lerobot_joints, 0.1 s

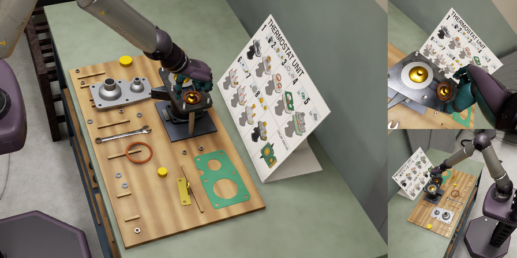R joints 8 37 5 103 8 3 -15, 612 -20 999, 0 -2 -100, 100 3 0, 54, tips 15 0 125, 15 94 126, 6 43 74, -10 40 66, -21 39 59. Torso joints 781. Base. Camera 175 -1045 2104, 26 61 -75, 94 -35 5
{"j1.pos": 8.3, "j2.pos": 37.4, "j3.pos": 4.9, "j4.pos": 102.7, "j5.pos": 7.7, "j6.pos": 2.8, "j7.pos": -15.1, "grip.pos": 56, "thumb_x.pos": 15.2, "thumb_y.pos": -0.3, "thumb_z.pos": 124.7, "index_x.pos": 15.3, "index_y.pos": 94.4, "index_z.pos": 125.6, "middle_x.pos": 6.2, "middle_y.pos": 43.5, "middle_z.pos": 74.3, "ring_x.pos": -9.8, "ring_y.pos": 40.4, "ring_z.pos": 65.6, "little_x.pos": -21.3, "little_y.pos": 39.0, "little_z.pos": 59.5, "t1.pos": 781.5, "forward.pos": 0.0, "left.pos": 0.0, "turn_left.pos": 0.0}

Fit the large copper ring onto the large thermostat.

{"j1.pos": 24.4, "j2.pos": 33.0, "j3.pos": 20.4, "j4.pos": 103.4, "j5.pos": 6.0, "j6.pos": 14.5, "j7.pos": -27.6, "grip.pos": 66, "thumb_x.pos": 15.4, "thumb_y.pos": -7.0, "thumb_z.pos": 124.3, "index_x.pos": 15.4, "index_y.pos": 100.4, "index_z.pos": 125.5, "middle_x.pos": 6.2, "middle_y.pos": 43.5, "middle_z.pos": 74.4, "ring_x.pos": -10.5, "ring_y.pos": 40.4, "ring_z.pos": 65.9, "little_x.pos": -20.9, "little_y.pos": 39.0, "little_z.pos": 59.0, "t1.pos": 781.6, "forward.pos": 0.0, "left.pos": 0.1, "turn_left.pos": 0.0}
